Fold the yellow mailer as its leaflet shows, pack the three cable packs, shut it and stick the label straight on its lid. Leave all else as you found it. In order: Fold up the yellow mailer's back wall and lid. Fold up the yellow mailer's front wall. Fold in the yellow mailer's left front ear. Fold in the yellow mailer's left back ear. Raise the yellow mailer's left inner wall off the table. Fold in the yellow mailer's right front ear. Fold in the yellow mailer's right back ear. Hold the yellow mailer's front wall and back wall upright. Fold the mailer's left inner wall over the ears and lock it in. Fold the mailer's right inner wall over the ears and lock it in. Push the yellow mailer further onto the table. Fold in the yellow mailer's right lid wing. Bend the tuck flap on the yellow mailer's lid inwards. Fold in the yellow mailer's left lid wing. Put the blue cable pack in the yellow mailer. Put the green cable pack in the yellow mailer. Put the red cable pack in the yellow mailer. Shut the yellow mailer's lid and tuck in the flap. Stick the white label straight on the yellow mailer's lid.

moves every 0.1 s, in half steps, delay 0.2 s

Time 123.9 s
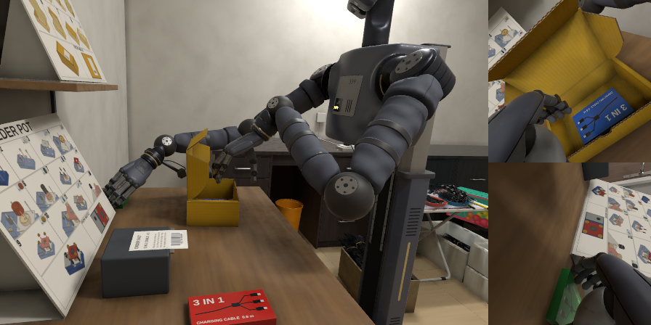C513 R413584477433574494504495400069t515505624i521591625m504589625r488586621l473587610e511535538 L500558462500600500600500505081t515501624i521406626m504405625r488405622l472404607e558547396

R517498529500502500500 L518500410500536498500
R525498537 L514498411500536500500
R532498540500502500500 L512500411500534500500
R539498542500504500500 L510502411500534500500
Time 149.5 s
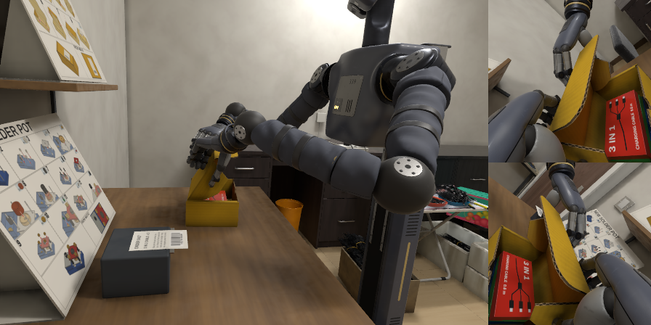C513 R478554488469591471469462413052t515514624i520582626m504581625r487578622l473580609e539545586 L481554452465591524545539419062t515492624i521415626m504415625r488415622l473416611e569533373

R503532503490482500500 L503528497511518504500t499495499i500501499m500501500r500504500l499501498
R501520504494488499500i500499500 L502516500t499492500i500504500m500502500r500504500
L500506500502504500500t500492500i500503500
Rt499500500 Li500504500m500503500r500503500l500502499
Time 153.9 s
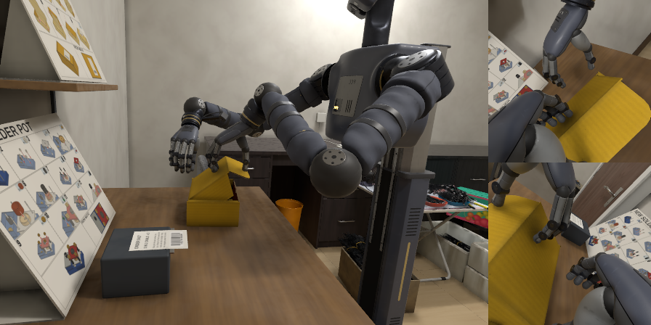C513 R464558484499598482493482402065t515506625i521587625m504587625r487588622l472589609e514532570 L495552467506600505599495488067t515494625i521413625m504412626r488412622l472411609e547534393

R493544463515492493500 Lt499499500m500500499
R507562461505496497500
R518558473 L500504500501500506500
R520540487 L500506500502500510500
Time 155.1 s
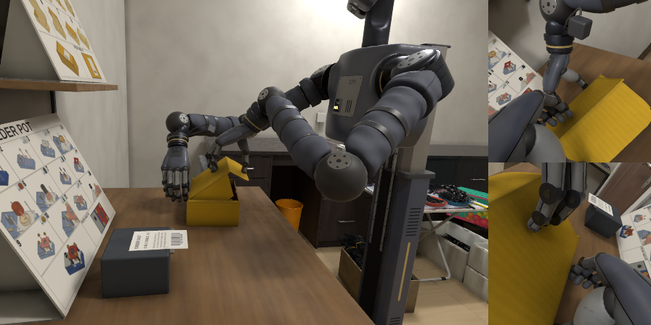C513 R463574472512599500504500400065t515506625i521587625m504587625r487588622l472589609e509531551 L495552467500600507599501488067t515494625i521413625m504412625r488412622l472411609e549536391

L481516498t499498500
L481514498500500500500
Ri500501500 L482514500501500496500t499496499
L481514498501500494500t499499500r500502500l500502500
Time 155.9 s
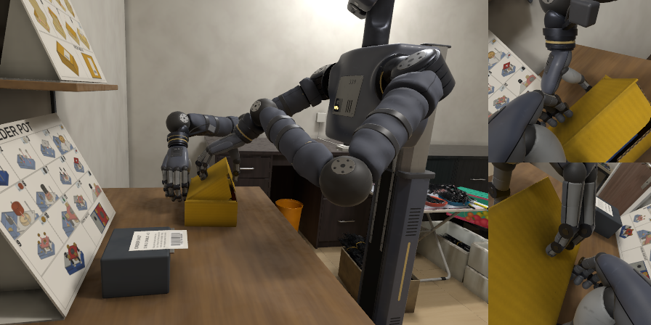C513 R463574472512599500504500400066t515506625i521587625m504587625r487588622l472589609e509531551 L488559466494600508599507488071t515498624i521413625m504413625r488414622l472414610e551538391

L512524499503500514500t501493500
R500502500 L513522501502500508500t500495500
L508518500
hold
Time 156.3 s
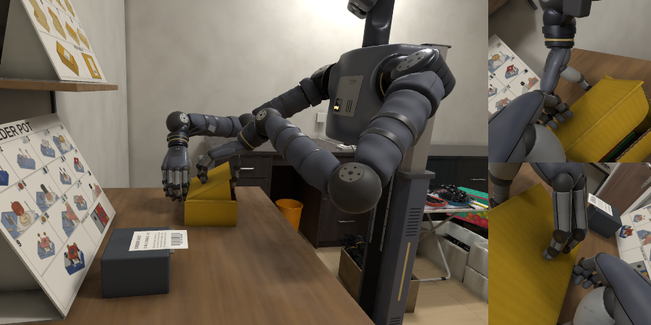C513 R463574472512599500504500400066t515506625i521587626m504587625r487588622l472589609e509531551 L488562466485598509598516488067t515495625i521414625m504413625r488418622l472416609e556541390

Lt500494500m501503500
Lt500493500
Ri501500499 L504510501
L513512503494500491500t499493500
L522512505489502486500e481492508
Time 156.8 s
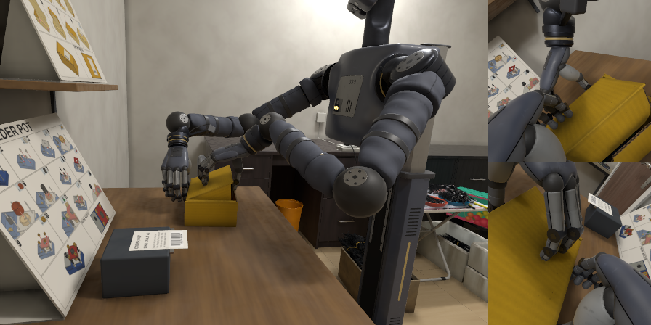C513 R463574472512599500504499400066t515506625i521588626m504587625r487588622l472589609e509531551 L489563466483598509598519488068t516496624i521414625m504412625r488418622l472416609e557542389

L526514506489502486500e483492508
L526516504491500490500t500491500i500507500m500506500l500501500
Ri499500500 L526522504r500501500
L521524503497502495500i500507500m500506500l500503500
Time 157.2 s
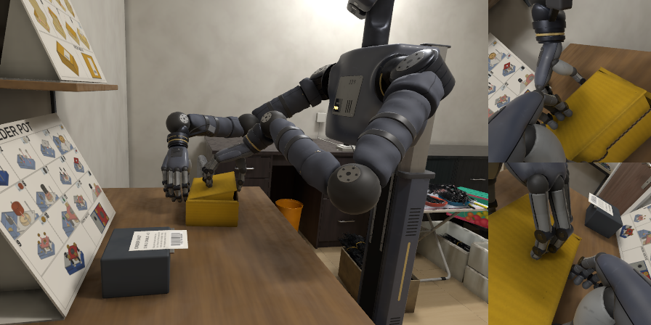C513 R463574472512599500504500400066t515506625i522588625m504587625r487588622l472589609e509531551 L492565467488599504598513487069t515494624i521412625m504409625r488418622l472416609e555541390

L515524501t500499500i500501500m500501500r500495500l500494500
L508522500t500502500i500499500r500494500
L506522501t499507500i500496500m500498501r500494500l501496500
Li500496500l501499500
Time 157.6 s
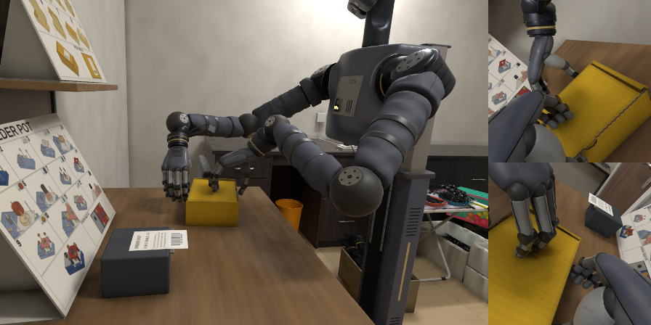C513 R463574472512599500504500400066t515506625i521588625m504587625r487588622l472589609e509531551 L496568467489599501598511486057t516487624i521416625m504414624r488416622l472413610e556542391

Li501496501
hold
L496502501500500500500i501496501m501500502
L496502501i501496500
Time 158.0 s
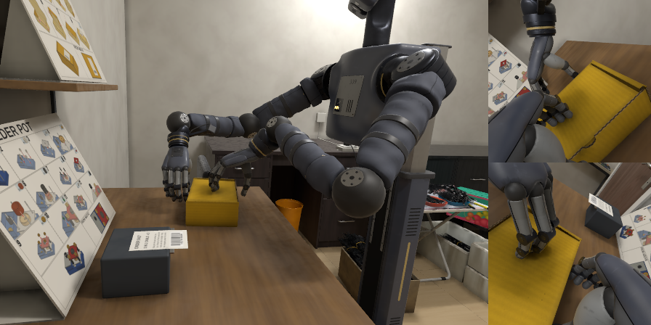C513 R464574472512599500504500400066t515506625i521588625m504587625r487588622l472589609e509531551 L496568467488599502598512486065t515493624i520414625m503412624r488412622l473411609e557543391

Li500499500
Li500501500
Li500502500
hold
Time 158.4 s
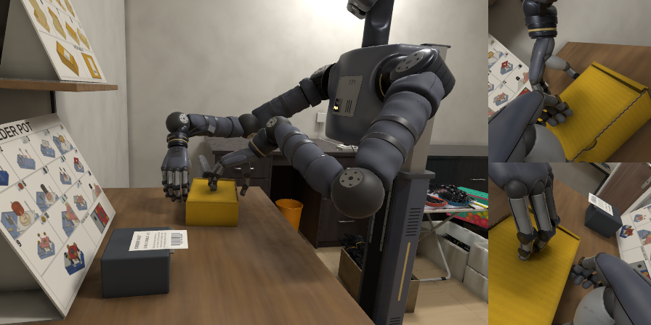C513 R463574472512599500504500400066t515506625i521588625m504587625r487588622l472589609e509531551 L495568467487599502598513486067t515494624i521411626m504414626r488412622l473411609e557543391

L502508500501500496500m500499500
R500500500 L504514499500500492500
L506520499498500490500m500498500
R500500500 L504522499498500490500
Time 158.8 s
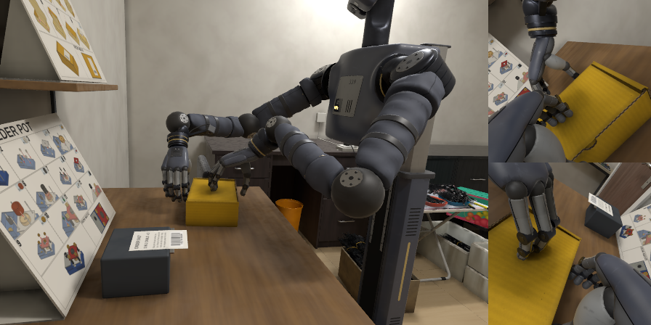C513 R463574472512599500504500400066t515506625i521588625m504587625r487588622l472589609e509531551 L496568467488599502598512486067t515494624i521412626m504413625r488412622l473411609e557543391

L504524499
Li500502500m501501502
hold
hold
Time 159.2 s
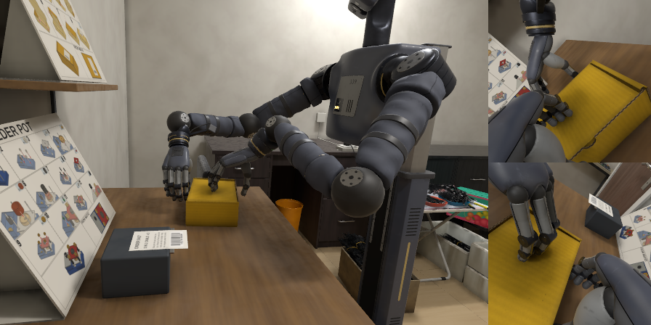C513 R464574472512599500504500400066t515506625i521588625m504587625r487588622l472589609e509531552 L496568467489599502598511486068t515494624i521411625m504411624r488412622l473411609e557543391

Li499502500m501501502
hold
Li499503500m501502502
R496502499
L504524499500500490500m501502503
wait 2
R489482505t500498499i500502500m500502500r500502500l500502499 L504502499t500502500i500500501m500500503r500498500l499497499
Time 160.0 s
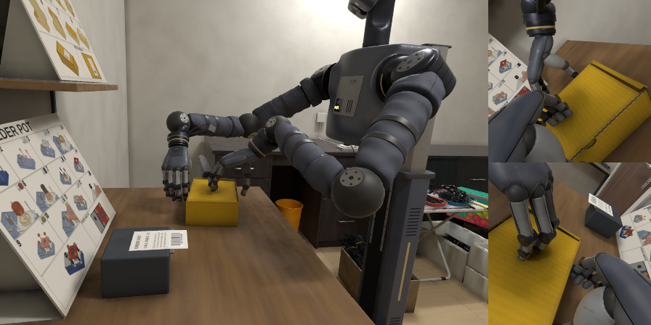C513 R463574472512599500504500400066t515506625i521588625m504587625r487588622l472589609e509531551 L496568467488599502598512487067t515494624i521413625m504412625r488412622l473411609e557543391

R478462513500502500500 L504478499i500499500
R479454525t500498500 L500460500i501497500m500501501
R488454536 L499450502m500500499
R497454548 L500450502m500499498
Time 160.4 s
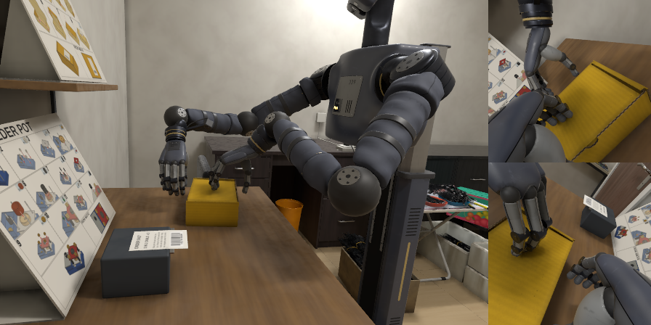C513 R460569474512599500503500400069t515505624i521589625m504589625r487590622l472591608e507529552 L496565467492600501599508486068t515495624i520413626m504412628r488411622l473410609e556542391

R500458555 L498456500i500499500
R500476537 L498476500
hold
R500500498 L500500498
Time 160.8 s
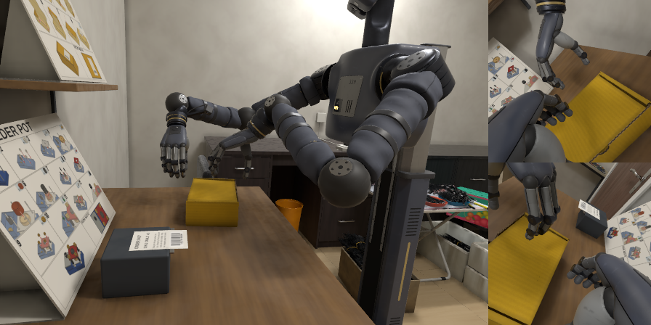C513 R460559484512599500503500400070t515504625i521589625m504589625r487590622l472591608e507526560 L496555467492600501599508486070t515496624i521411625m504411626r488410622l472410609e551539392

hold
hold
hold
hold
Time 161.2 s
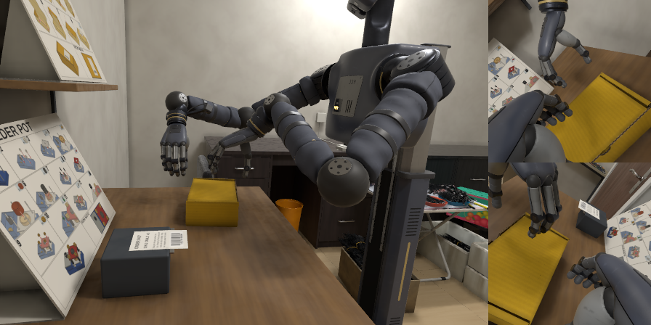C513 R460559485512599500503500400070t515504625i521589625m504589625r487590622l472591608e507526560 L496555467493600501599507486070t515496624i521411625m504411626r488410622l472410609e550538393

R502500500 L502500500
Le497494497
R502500501
hold
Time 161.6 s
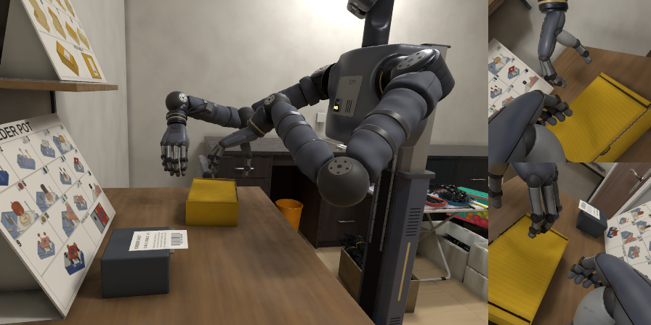C513 R460559485512599500503500400070t515504625i521589625m504589625r487590622l472591608e507526561 L496555467493600501599507486070t515496624i521411625m504411626r488410622l472410609e551538393

hold
Li500499500
L500498500t500504500i501495500m500497500r500507499l501500500
Lt500510500i501489500m501492500r500529490l502518502
Lt500514499i502489500m501486500r502547467l506544489
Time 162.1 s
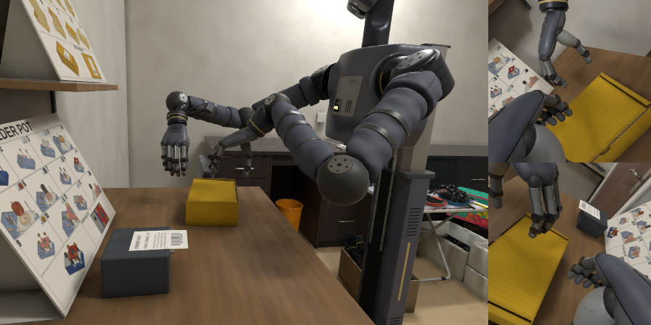C513 R460559485512599500503500400070t515504625i521589625m504589625r487590622l472591608e507526561 L496555467493600501599507486070t515496624i521411626m504411626r488410622l472410609e550537392

Lt501512499i502489499m502486500r503540452l507551464
Lr502519458l503531451
Lr501504476
Lt500501500r500500492l499497484
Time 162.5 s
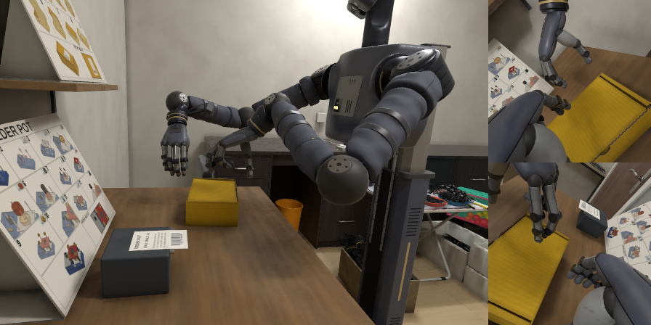C513 R460559485512599500503500400070t515504625i521589625m504589625r487590622l472591608e507526561 L496555467493600501599507486096t515509624i523397625m505398626r489456591l478454598e550537392

Ll500498496
R508496506500500502500t500507500i500490500m500492500r500492500l501488501 L499502480500498508500t499488501i500508500m500508499r500500498l501499498
R521492520501500504500t500511500i500487500m500488500r500488500l501484501 L500502445499494523500i500512500m500512499
R531490528499500506500t500511500i500487500m500488500r500488500 L504502419499492531500t500486501i500511500m500511500
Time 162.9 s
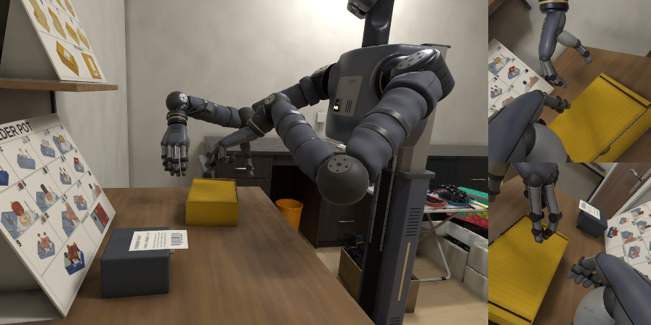C513 R460559485512599500503500400070t515504625i521589625m504589625r487590622l472591608e507526561 L496554467492600501599508486096t515512623i524396625m506394626r490460568l478461561e550537392

R533490529t500510500i500488500m500488500r500488500l500495500 L504502413500490535500i500511500m500513501
R534490531499500504500t500510500i500496500m500495500r500495500l500495500 L501502414500490535500i500513500m500513500
R532492532499500504500t500509500i500496500m500495500r500494500 L499504416498490535500i500512500m500512500e590482436
R528492531499500504500t500500499m500499500r500496500 L501506416498490535500t500499498i500512500m500512500e589476442
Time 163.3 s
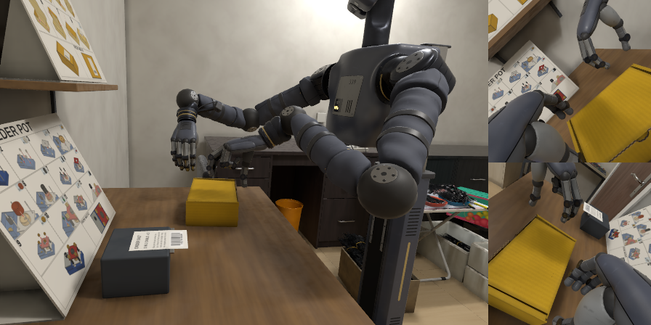C513 R465557490508600500503500400044t515516625i521575625m504576625r487576622l473576609e511527569 L495555452472596500596528492075t515498626i524409625m506407625r490460566l479461560e565538379

R526492525499500504500t501504499i500494500m500496500 L501508416499490533500t500492499i500510500m500512500e590478453
R521492518t500501500i500501500m500499500 L499510414500488535500t500489500i500505500m500505500e586478464
R513494513500500502500t500506500i500499500 L499514414500488535500t500489500i500504500m500505500
R508498508t500501500m500499500 L499518414498490535500t500489500
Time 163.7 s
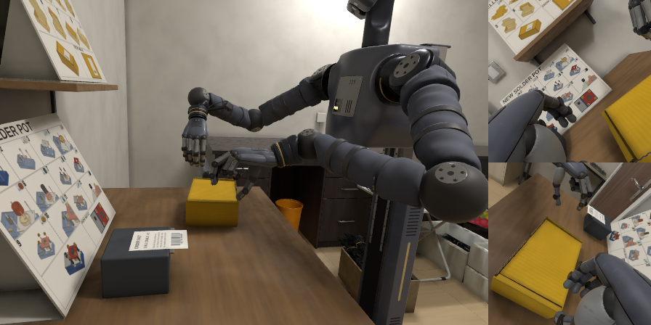C513 R472555497504600499503499400034t515522624i521570625m504571625r487570622l473572609e515528578 L494555433448585496585552499055t515494625i524425625m506423626r490460566l479461560e585533366

Rt500502500i500497500 L499520414498490535500t500498500i500503500l500500499
Rt500499500i500499500m500499500 L499520416498490535500t500494499i500504499m500505499r500500497l500500497
L499522416500490535500t499500500i500499500m500501500r500499500l500501500e533498499
Ri500501500 L497522417500490535500t500495499i500501499m500502499r500499500l501500500e518502500
